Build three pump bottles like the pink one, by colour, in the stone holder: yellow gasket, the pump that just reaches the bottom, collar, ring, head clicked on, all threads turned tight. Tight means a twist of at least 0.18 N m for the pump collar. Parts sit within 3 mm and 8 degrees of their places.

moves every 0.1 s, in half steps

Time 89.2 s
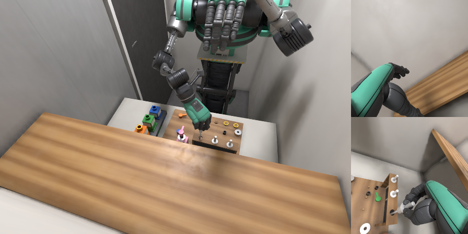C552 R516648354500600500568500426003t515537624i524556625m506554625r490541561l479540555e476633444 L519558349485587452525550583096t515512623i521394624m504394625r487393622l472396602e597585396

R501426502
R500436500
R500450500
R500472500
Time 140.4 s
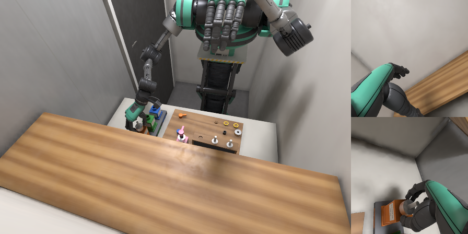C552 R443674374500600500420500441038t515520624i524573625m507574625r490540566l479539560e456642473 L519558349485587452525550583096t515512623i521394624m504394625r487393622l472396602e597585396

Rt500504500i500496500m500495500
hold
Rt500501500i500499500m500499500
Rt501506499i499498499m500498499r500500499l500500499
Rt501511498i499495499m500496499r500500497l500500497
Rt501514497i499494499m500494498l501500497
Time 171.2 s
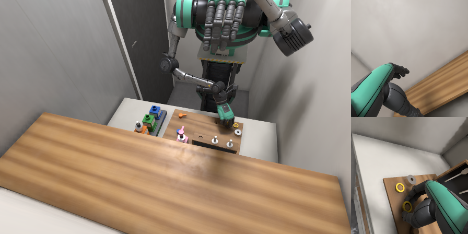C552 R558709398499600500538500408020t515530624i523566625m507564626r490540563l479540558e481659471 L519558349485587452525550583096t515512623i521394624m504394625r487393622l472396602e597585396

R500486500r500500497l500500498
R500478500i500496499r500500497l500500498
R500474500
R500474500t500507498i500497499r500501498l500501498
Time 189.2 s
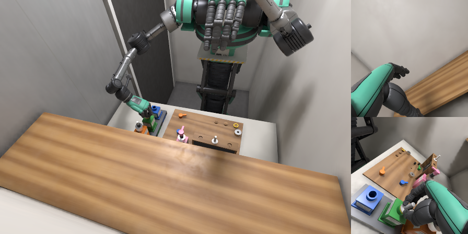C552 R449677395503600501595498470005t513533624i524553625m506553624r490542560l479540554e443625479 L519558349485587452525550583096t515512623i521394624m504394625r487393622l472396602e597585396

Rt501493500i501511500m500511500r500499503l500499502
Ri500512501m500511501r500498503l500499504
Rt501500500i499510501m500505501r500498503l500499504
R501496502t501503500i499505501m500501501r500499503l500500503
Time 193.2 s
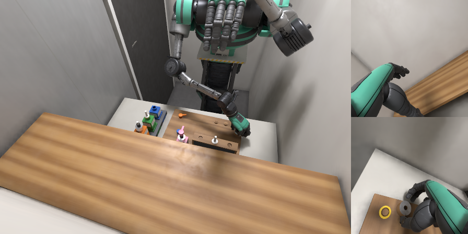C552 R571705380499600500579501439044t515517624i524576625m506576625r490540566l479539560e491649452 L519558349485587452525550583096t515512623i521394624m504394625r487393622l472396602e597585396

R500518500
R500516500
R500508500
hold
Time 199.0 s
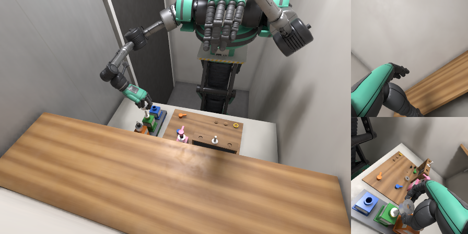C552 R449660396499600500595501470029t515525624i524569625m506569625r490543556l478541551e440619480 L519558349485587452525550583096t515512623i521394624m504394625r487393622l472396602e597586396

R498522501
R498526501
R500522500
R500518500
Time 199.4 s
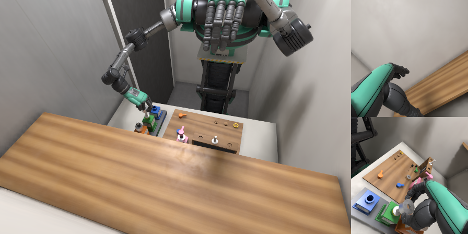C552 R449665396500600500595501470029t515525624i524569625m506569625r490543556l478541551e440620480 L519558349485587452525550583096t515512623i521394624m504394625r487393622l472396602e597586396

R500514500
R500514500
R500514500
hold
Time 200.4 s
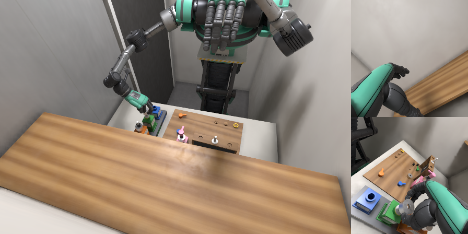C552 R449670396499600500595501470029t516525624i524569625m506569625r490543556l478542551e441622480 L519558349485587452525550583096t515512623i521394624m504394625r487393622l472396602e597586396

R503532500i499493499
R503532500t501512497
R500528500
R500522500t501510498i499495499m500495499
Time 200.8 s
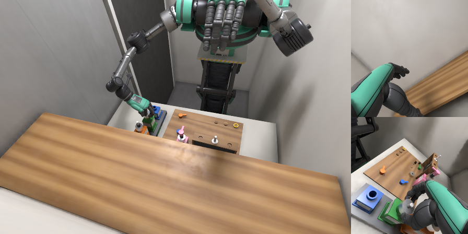C552 R449676396499600500595501470029t516525624i524569626m506569625r490543556l478542551e442624480 L519558349485587452525550583096t515512623i521394624m504394625r487393622l472396602e597586396

R500518500t500509499m500496499e500498500
R501514502500508500500t500508499
R498508501500546500500t500507499i499496499m500497499
R498504501500586500500t501506499i499497499m500498499r500500501l501499501
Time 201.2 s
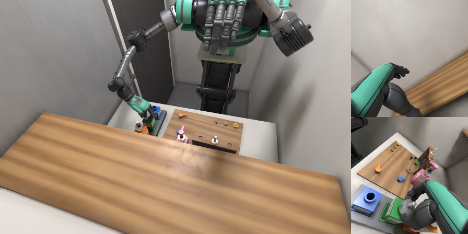C552 R449679396499600501587501451029t515524625i524569625m506569625r490543556l478542551e441623483 L519558349485587452525550583096t515512623i521394624m504394625r487393622l472396602e597586396

R500502503500604500500t501505499i500498499r500499502l501499502
R501502502498604501500t501504500i500498500m500499500r500499503l501499503
R501504502498598501500t501505499m500498500r500499503l501499503
R501504502500590500500t502509498i499495499m500496499l501500501
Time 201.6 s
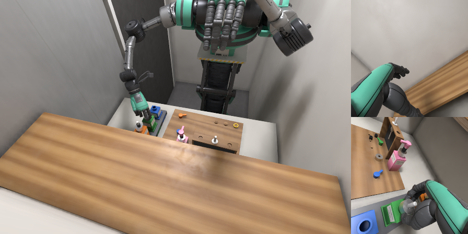C552 R449679396499600501534501406030t515524625i524569626m506569625r490542559l479540554e437617499 L519558349485587452525550583096t515512623i521394624m504394625r487393622l472396602e597586396

R502502499500586500500t502507499i499496499r500500499
R503502500500588500500t502505499m500497499r500500499e506518513
R502500499498594501500t502504499i499497499r501500500e515546504
R500502500498602501500m500498500r500500501
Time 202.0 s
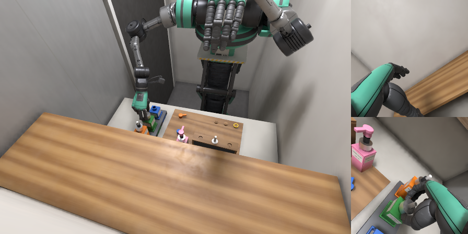C552 R449679396500600501471501404030t515524624i524569625m506569625r490542559l479541554e437619502 L519558349485587452525550583096t515512623i521394624m504394625r487393622l472396602e597585396

R499500498498610501500t502506499
R499500498500616500500t502510498i499495499m500496499
R499500498501616502500t502514497i499494499m500494498r500500499l500500499
R502498499501586502500t501507499i500497500m500497499
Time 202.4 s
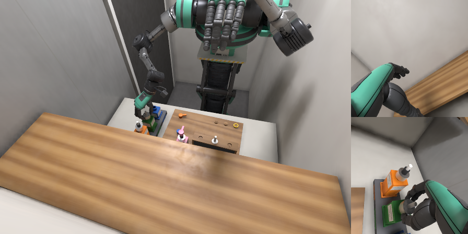C552 R449679396500600499416500445029t515524624i523569625m506568625r490542559l479541554e444634492 L519558349485587452525550583096t515512623i521394624m504394625r487393622l472396602e597585396

R503498500t500499500i500501500m500501500r501500500l501500500
R500498503503480500500t500498500i500501500m500502500r500500501l500500501
R500496503503428500500t500498500i500502500m500502500
R500496503500398500500t500498500i500502500m500503500
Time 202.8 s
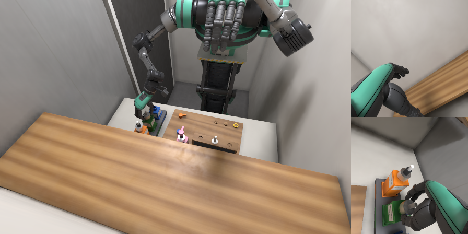C552 R449679396499600501425500434033t515522624i524570625m506571625r490542560l478541554e444633492 L519558349485587452525550583096t515512623i521394624m504394625r487393622l472396602e597585396

R501496502500386500500t500496500i500504500m500503500
R501498502499390498500m500504500
R500498500499398498500r500500502l500500501e477438526
R499498498499406498500i500501500l500500502
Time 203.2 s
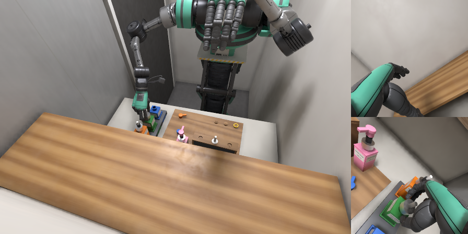C552 R449679396499600501490501400041t515519624i524574625m506575625r490542561l478541555e438620502 L519558349485587452525550583096t515512623i521394624m504394625r487393622l472396602e597585396

R496496498499410498500i500501500r500500503
R499498498499412498500l500500502
R499496498498408497500r500500502
R502496499498402497500r500500502l500500502
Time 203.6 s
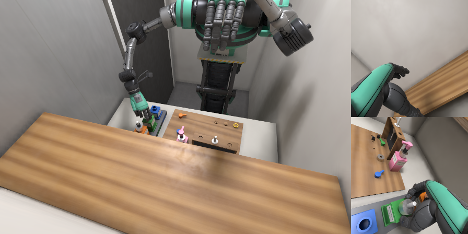C552 R449679396499600501552501414041t515518624i524575625m506575625r490542563l478541557e438620499 L519558349485587452525550583096t515512623i521394624m504394625r487393622l472396602e597585396

R502498499499396498500
R500500497500390500500r500499501
R500500497500386500500t500505500i500495500m500495500r500499502l501498502
R502498499500386500500
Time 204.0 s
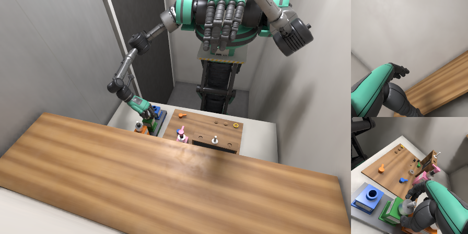C552 R449679396500600500597500476037t515520624i524572625m506573625r490541566l478540559e443627481 L519558349486587452525550583096t515512623i521394624m504394625r487393622l472396602e597585396

R500498500500404500500t500505500i500495500m500495500
R500498500501446502500t500501500i500499500m500499500
R500500503501502502500t500506499i500497499m500497499r500500499l500500499
R500502503501558502500t501511497i499495498m500495498r500500497l501500497e474502557
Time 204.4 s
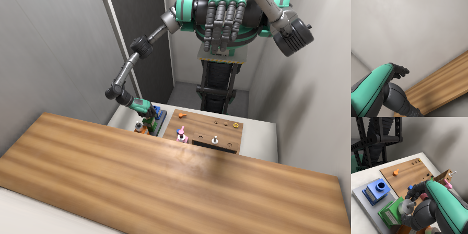C552 R449679395500600500600500500031t515523624i524570625m506569625r490541566l479539559e447626470 L519558349485587452525550583096t515512623i521394624m504394625r487393622l472396602e597585396

R498504504501596502500t501514497i499493499m500494498
R498502504501612502500r500500497l501501497
R498502501500614500500i499493499m500494499r500500497l501500497
R500504500500610500500
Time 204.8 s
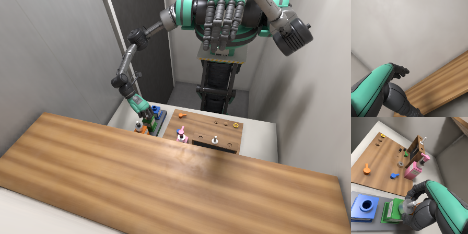C552 R449679396499600501572501430029t514525624i524569625m506568625r490540562l480539556e440625490 L519558349485587452525550583096t515512623i521394624m504394625r487393622l472396602e597586396

R503504500500606500500t503512497r500500497l500500498
R503504500498600501500r500500497l500500498
R503504500498594501500e500498542
R503504500500596500500r500501497l500501498e517540527
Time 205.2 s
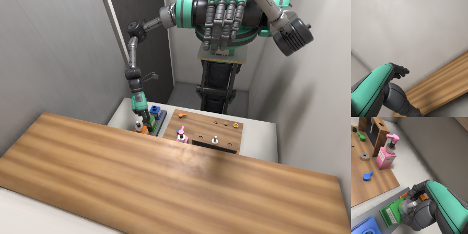C552 R449679396500600501511501401029t514525624i524569625m506568625r491540559l479539553e437620502 L519558349485587452525550583096t515512623i521394624m504394625r487393622l472396602e597586396

R501504502500604500500e526562509
R500504500500610503500
R499504498500614503500t503513497r499501499l500501499
R499502498500616503500
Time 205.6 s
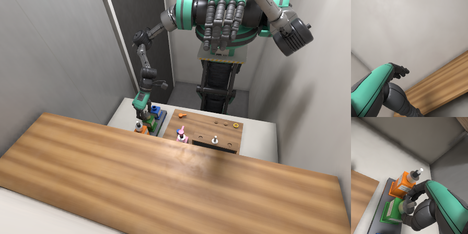C552 R449679396500600500438500421029t514525624i524569625m506568625r490542557l479541552e443633500 L519558349485587452525550583096t515512623i521394624m504394625r487393622l472396602e597586396

R499504498501616502500
R502502499501592502500t503513497r500501499l500501499
R502502499501548502500
R502502499501516502500
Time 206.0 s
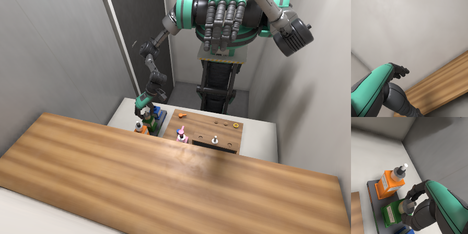C552 R449679396500600500408500461029t515525624i524569625m506568625r490542556l478542551e452644488 L519558349485587452525550583096t515512623i521394624m504394625r487393622l472396602e597586396

hold
hold
R500502500500498500500t502507499i499497499m500497499
R500500500500488500500t499500500i500499500m500499500
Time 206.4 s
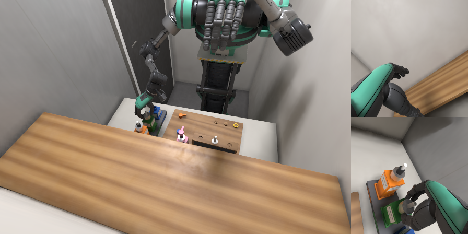C552 R449679396500600500408500461029t515524624i524569625m506568625r490542556l478542551e452644488 L519558349485587452525550583096t515512623i521394624m504394625r487393622l472396602e597586396

R499498498500450500500t500499500i500501500m500501500
R500498500500412500500t500499500i500502500m500502500e453446565
R501498502500390500500t500499500i500503500m500503500
R501498502499386498500t500498500i500503500m500503500
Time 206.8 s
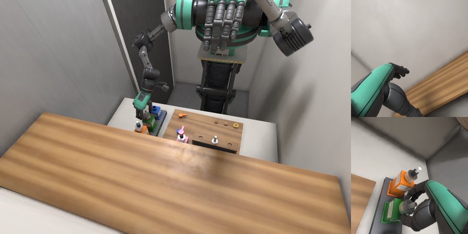C552 R449679396499600502447501415034t515522624i524571625m506571625r490542556l478542551e445635498 L519558349485587452525550583096t515512623i521394624m504394625r487393622l472396602e597585396

R500498500499392498500t500496500i500503500m500504500
R500498500499400498500t500498500m500502500e471438518
R499496498496406498500t500499500i500502500m500502500r500499502l500499501
R496496498496408498500t500499500r500497503
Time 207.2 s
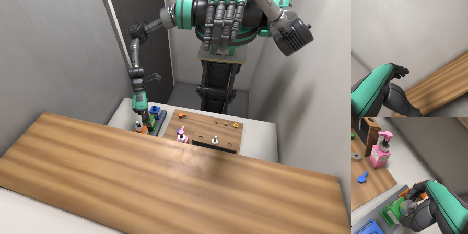C552 R449679396499600501514501401039t515520624i524574625m506574625r490542557l478541551e439623503 L519558349485587452525550583096t515512623i521394624m504394625r487393622l472396602e597585396

R496498498499406498500m500502500r500498506l501498505
R499498498499398498500m500501500l501499504
R502498499499390498500l501499506
R502498499499386498500r500500502
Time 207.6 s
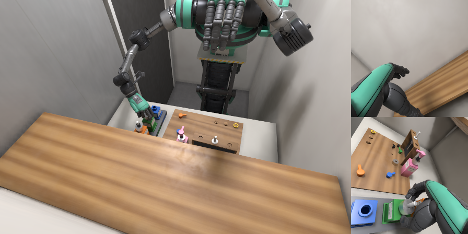C552 R449679396499600501570501428041t515519624i524575625m506575625r490540562l479540556e441628493 L519558349485587452525550583096t515512623i521394624m504394625r487393622l472396602e597585396

R502498499499384498500t500503500i500497500m500497500r500500504l500499504
R502500499500384500500t500505500i500495500m500495500
R502498499500396500500m500495500
R502498499501438502500t500504500i500496500m500496500
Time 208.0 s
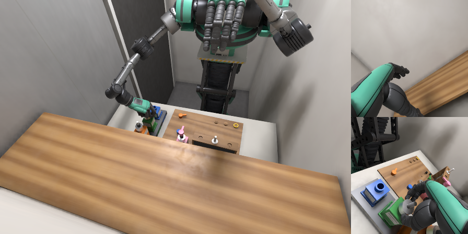C552 R450679395501600500600499505032t515523624i524570625m506570625r490540566l479539560e447628471 L519558349486587452525550583096t515512623i521394624m504394625r487393622l472396602e597585396

R500500500501490502500i500499500m500499500
R498502504501548502500t501508499i499497500m500497499r500500498l500501498
R498504504501590502500t501513497i499495499m500495498r500500497l501500497
R498504504501612502500t502513497i499494499m500494498l501501497e465504613
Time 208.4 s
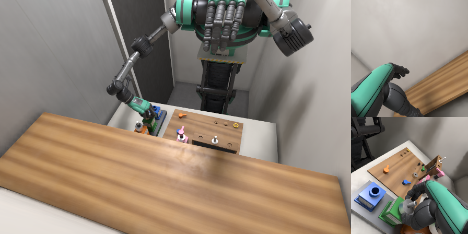C552 R449679396499600501594501467029t515525624i524570625m506569625r490540564l479539558e446630477 L519558349485587452525550583096t515512623i521394624m504394625r487393622l472396602e597585396

R498504501500616500500t502513497i499491498m500493498r500500497l501501497
R500504500500614500500r500500497
R502504499498610501500l500500498
R503504500498604501500t502513497r500500497l500500498
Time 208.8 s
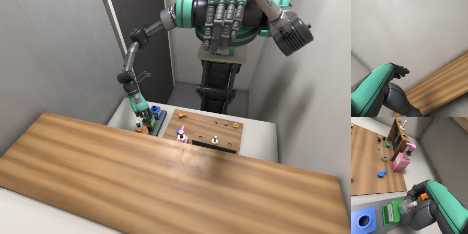C552 R449679396499600501543501410028t515525624i524569625m506568625r490540561l479540555e440626497 L519558349485587452525550583096t515512623i521394624m504394625r487393622l472396602e597586396

R503502500498598501500e501500546
R503504500500598500500t502513497i499494499m500495499r500501497l500501498e521542527
R500504500500604500500t502512498l500501498
R500504500498610501500t502511498i499495499m500496499
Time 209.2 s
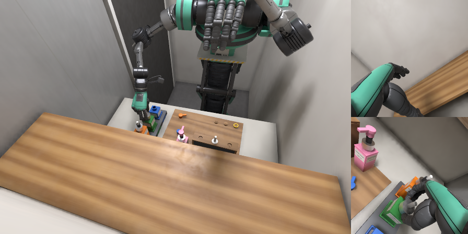C552 R449679396500600501474501403029t514525624i524569625m507568625r490541557l478541552e442630504 L519558349485587452525550583096t515512623i521394624m504394625r487393622l472396602e597585396

R500504500500614503500t502510498r500501499l500501498
R499504498501616502500t502508498i499496499m500497499
R499504498501616502500t502507498r499501499
R502502499501592502500t501504500i500498500m500499500l500500501
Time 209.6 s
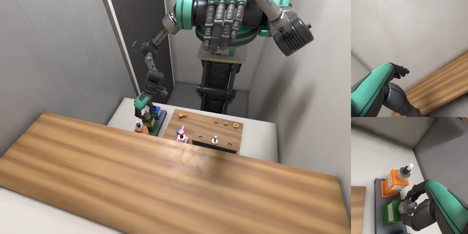C552 R449679396501600500413500451029t514524624i524568625m507568625r490542556l478542551e452644493 L519558349485587452525550583096t515512623i521394624m504394625r487393622l472396602e597585396

R502500499t500501500i500501500m500501500r500499500
R500498500501486502500t500500501m500501500
R498498501501432502500t501499500i500502500m500502500
R498498501500400500500t500498500i500502500m500502500
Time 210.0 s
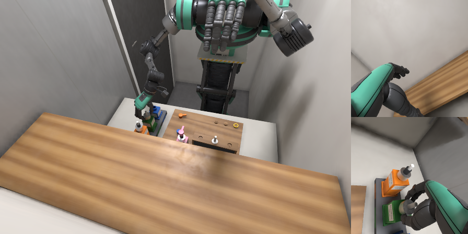C552 R449679396500600501424500435033t514522625i524570625m507570625r490541557l478542552e452644493 L519558349485587452525550583096t515512623i521394624m504394625r487393622l472396602e597585396

R501498502500388500500t500498499i500503500m500503500
R501496502497386500500t500496499i500505500m500504500r500500502l501498502
R500498500499388498500r500501505l500499502
R499496498498394497500t501498500r500499506l501497504e469440508
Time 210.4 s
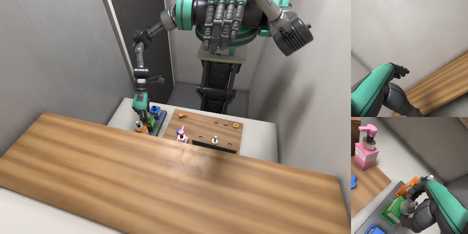C552 R450680396499600502493502400041t514518624i524575625m507574625r490541560l478540554e443631504 L519558349485587452525550583096t515512623i521394624m504394625r487393622l472396602e597585396

R499496498498400497500m500501500r500499503l501499505
R496496498497402500500r500500502
R499498498499396498500r500500502l500500503
R500498497499390498500r500500503
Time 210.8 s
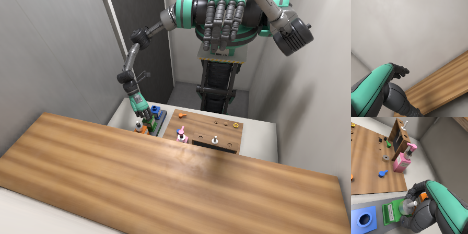C552 R449679396499600501561501420042t515518624i524575625m507575625r490540564l479539559e441629497 L519558349485587452525550583096t515512623i521394624m504394625r487393622l472396602e597585396

R502498499499386498500
R502500499499384498500t500502500i500497500m500498500r500500502l500500501
R502500499500384500500t500505500i500495500m500496500
R502498499500392500500i500495500m500496500
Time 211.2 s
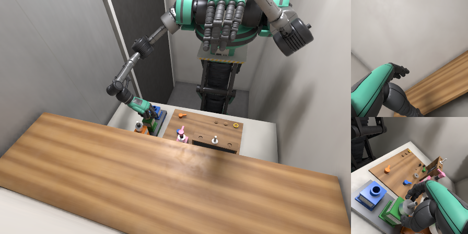C552 R449679396500600500599500489036t515521624i524572625m507572625r490540566l479539560e447631476 L519558349486587452525550583096t515512623i521394624m504394625r487393622l472396602e597585396

R500496500500432500500t500504500i500495500m500496500
R500498500501484502500t500501500i500499500m500499500
R500502503502544503500t500504500i499498500m500498500r500500499l500500499
R498504504501588502500t501509498i499496499m500497499r500500497l501500497
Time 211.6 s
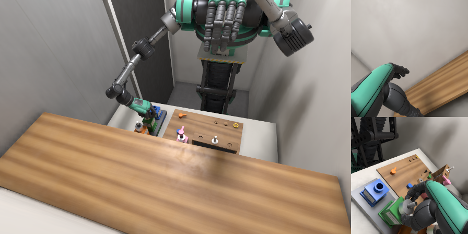C552 R449679395499600500599501488031t515523624i524570626m507570625r490540566l479539559e448630471 L519558349485587452525550583096t515512623i521394624m504394625r487393622l472396602e597585396

R498504504500610500500t501510498i499495499m500496499
R500502503500616500500t501510498i499494499r500500497e469498615
R501502502500614500500t502510498i499493499m499496499r500500497l501500497
R501502502500612500500t503511497i499493498m499495498
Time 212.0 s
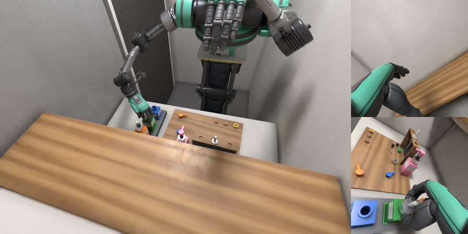C552 R449680396499600501568501427029t514525624i524569626m506569625r491540562l479539556e442630493 L519558349485587452525550583096t515512623i521394624m504394625r487393622l472396602e597586396

R503502500498608501500t503513497i499491498m500493498r500500497e492488572
R504502499498604501500r499500497l500500498e516528550
R503502500498606501500m500494499l500500498e538564529
R500502500498612501500
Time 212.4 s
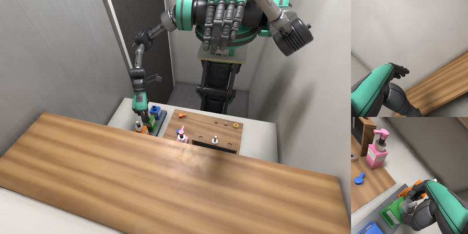C552 R449680396500600501491501400028t514525624i524569625m506568625r490540559l479539553e445634504 L519558349485587452525550583096t515512623i521394624m504394625r487393622l472396602e597586396

R498502501498616501500r500501498l500501498
R499502498498618501500
R500502497501618502500
R500502497501616502500
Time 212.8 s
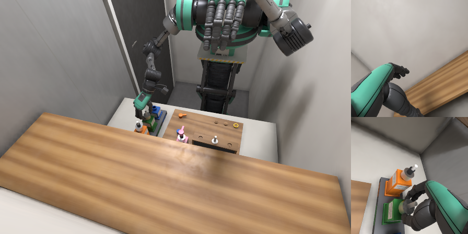C552 R449680396500600500428500431028t514525624i524568625m506567625r490540557l479540552e455647496 L519558349485587452525550583096t515512623i521394624m504394625r487393622l472396602e597585396

R502502499501584502500t504514497r500502499l500501500
R502502499500540503500
hold
Rt503513497m500496498r499501499l500501499
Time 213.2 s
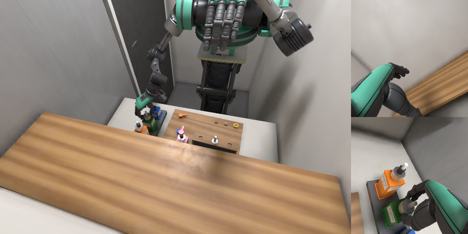C552 R449680396500600500407499462028t515525624i524569625m506567625r490542556l478541551e461652488 L519558349485587452525550583096t515512623i521394624m504394625r487393622l472396602e597585396

Rt503511498i499493499m500496499
R500500500501498502500t501505499i500497499m500498499r500501500l500501500
R502498499501496502500t499500500i500500499m500500501r501500500l500499501
R500498500500464500500t500499500i500501500m500501500
